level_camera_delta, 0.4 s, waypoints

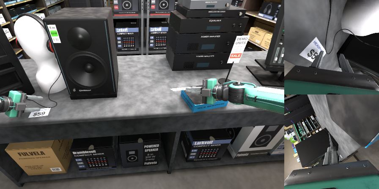R 229 444 617, -76 32 56, 6 91 -42, 0. L -522 512 590, 44 58 69, 29 -82 50, 50. Camera 561, 0 61 79, 100 0 0

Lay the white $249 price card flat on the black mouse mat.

R600504522494500500500 L500500500500500500500
